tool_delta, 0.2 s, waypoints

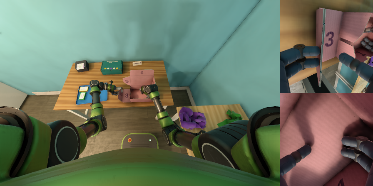R 55 841 446, 5 100 6, 72 0 -69, 52, tips 0 -36 133, 12 34 134, -12 33 134. L -186 788 444, 58 81 3, 81 -59 2, 32, tips 0 30 129, 12 -19 125, -12 -19 125. Base. Head 0 61. Camera 849, 0 87 49, 100 0 0

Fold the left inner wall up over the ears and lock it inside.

R498502513496499499509t500493503i500500500m500502501 L500515516499502502510t500500500i500489507m500488507 B500500500 E499500
